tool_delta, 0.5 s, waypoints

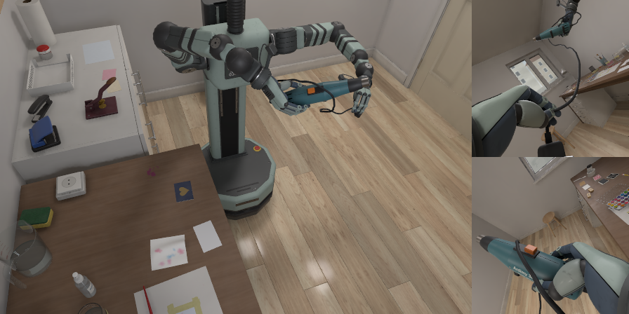R 184 568 732, 93 25 26, 9 54 -84, 38, tips 14 12 104, 18 65 105, 7 61 106, -10 61 102. L 458 842 1001, -30 72 -63, 4 67 74, 0, tips 12 -46 100, 18 -38 104, 4 -31 99, -10 -38 103. Camera 1025, 0 74 67, 100 0 0

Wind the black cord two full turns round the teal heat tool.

R500498498500500500485t508560460i498460482m498475489r500492498 L500500500500500500500t512463460i496529478m501506496r500500500
